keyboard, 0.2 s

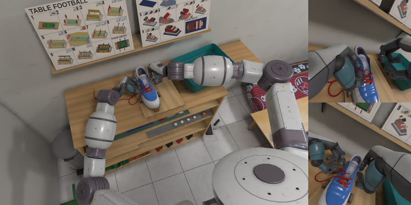R -7 891 746, -19 98 10, -45 -18 88, 0, tips 24 43 133, 27 73 135, 9 54 92. L -86 934 721, 79 57 21, 32 -9 -94, 3, tips 24 -41 133, 26 -76 135, 9 -54 93. Base. Camera 1826, 0 84 54, 100 0 0

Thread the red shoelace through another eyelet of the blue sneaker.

R> a1 f4 w1 L> x1
